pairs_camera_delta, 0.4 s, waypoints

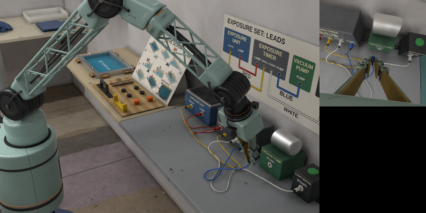R 331 184 1382, 33 70 64, 54 41 -73, 14. Base. Camera 886, 0 -89 -46

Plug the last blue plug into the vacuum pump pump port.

position x=+29 y=+24 z=+5 rotation rx=-1.0 ry=+4.4 rz=+1.2 grip=-13
